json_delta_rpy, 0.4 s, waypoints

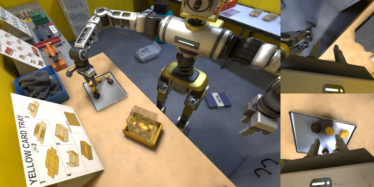R 416 -417 90, 0 0 -100, 7 -100 0, 52. L 287 341 212, 0 0 -100, 99 16 0, 44. Base. Camera 669 180 689, -47 -40 -79, -60 80 -4

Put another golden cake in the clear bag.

{"right": {"position": {"x": -0.4, "y": -2.8, "z": -8.0}, "rotation": {"roll": 0.0, "pitch": 0.1, "yaw": -17.0}}, "left": {"position": {"x": 0.3, "y": -0.3, "z": -0.1}, "rotation": {"roll": -0.2, "pitch": -0.1, "yaw": -0.1}}}
